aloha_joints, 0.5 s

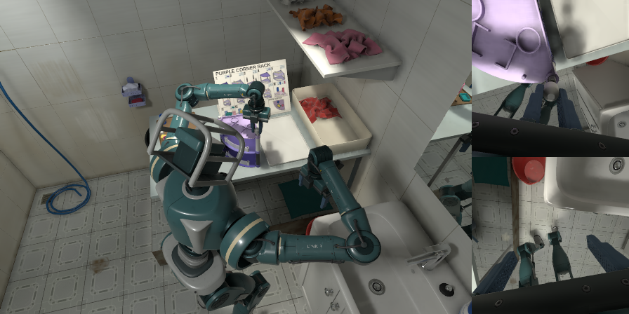R joints 107 52 -85 116 -72 102 -104, 380 -202 227, 0 0 -100, -18 -98 0, 110. L joints 115 40 -95 96 -70 98 88, 454 173 256, 0 -1 -100, 51 -86 1, 22. Torso joints 392. Base. Camera -224 -542 1165, 41 54 -74, 75 -66 -6
[2.006, 0.698, -1.658, 1.682, -1.214, 1.717, 1.528, 0.20, 1.867, 0.912, -1.483, 2.031, -1.260, 1.775, -1.807, 1.00, 0.392, 0.000, 0.000, 0.000]

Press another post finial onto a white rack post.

[1.983, 0.694, -1.671, 1.673, -1.239, 1.702, 1.516, 0.00, 1.866, 0.912, -1.483, 2.030, -1.260, 1.775, -1.807, 1.00, 0.392, 0.000, 0.000, 0.000]
